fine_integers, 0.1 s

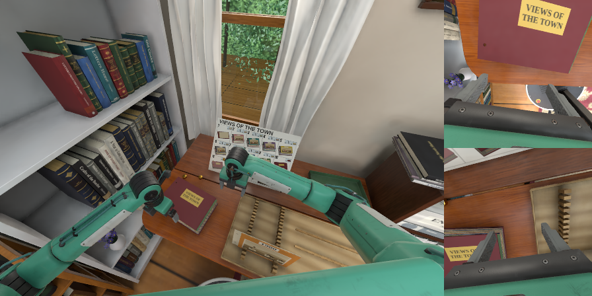R 519 -77 119, 1 1 -100, -46 -89 -1, 85. L 444 206 125, 6 -4 -100, -57 -82 0, 110. Base. Head -6 45. Camera 138 21 775, 70 -9 -71, -10 -99 2
51925,-7745,11896,-30381,7443,-49,8496,44361,20621,12500,29804,-9304,992,11000,0,0,0,-1038,7870

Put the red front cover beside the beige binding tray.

53892,-5861,11884,-30210,7769,-98,8496,44373,20645,12486,29805,-9305,987,11000,1,-3,-2,-1053,7900
